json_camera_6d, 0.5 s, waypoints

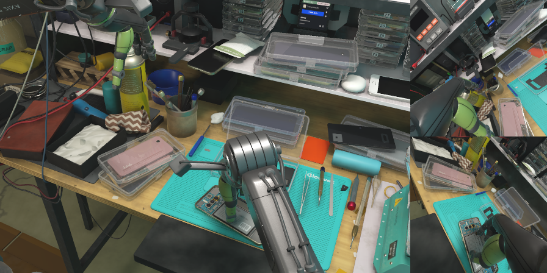R 44 131 808, 0 82 57, -4 -57 82, 24, tips 15 20 125, 15 74 126, 6 43 74, -10 40 66, -22 39 60. L -134 -130 813, 0 78 63, -41 57 -71, 96, tips 15 12 123, 21 -106 124, 4 -106 125, -13 -107 122, -28 -104 102. Camera 642, 0 -78 -63
{"right": {"position": [0.044, 0.131, 0.808], "rotation": [-0.999, 0.025, -0.036, -0.044, -0.567, 0.823], "gripper": 0.024, "thumb": [0.015, 0.020, 0.125], "index": [0.015, 0.074, 0.126], "middle": [0.006, 0.043, 0.074], "ring": [-0.010, 0.040, 0.066], "little": [-0.022, 0.039, 0.060]}, "left": {"position": [-0.134, -0.130, 0.813], "rotation": [0.912, 0.261, -0.317, -0.411, 0.573, -0.709], "gripper": 0.096, "thumb": [0.015, 0.012, 0.123], "index": [0.021, -0.106, 0.124], "middle": [0.004, -0.106, 0.125], "ring": [-0.013, -0.107, 0.122], "little": [-0.028, -0.104, 0.102]}}

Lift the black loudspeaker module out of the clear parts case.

{"right": {"position": [0.054, 0.125, 0.820], "rotation": [-0.999, 0.026, -0.034, -0.043, -0.567, 0.823], "gripper": 0.023, "thumb": [0.014, 0.020, 0.124], "index": [0.015, 0.073, 0.126], "middle": [0.006, 0.044, 0.073], "ring": [-0.010, 0.040, 0.066], "little": [-0.021, 0.039, 0.060]}, "left": {"position": [-0.134, -0.130, 0.813], "rotation": [0.912, 0.261, -0.318, -0.411, 0.574, -0.708], "gripper": 0.096, "thumb": [0.015, 0.012, 0.123], "index": [0.021, -0.106, 0.124], "middle": [0.004, -0.106, 0.125], "ring": [-0.013, -0.107, 0.122], "little": [-0.028, -0.104, 0.102]}}
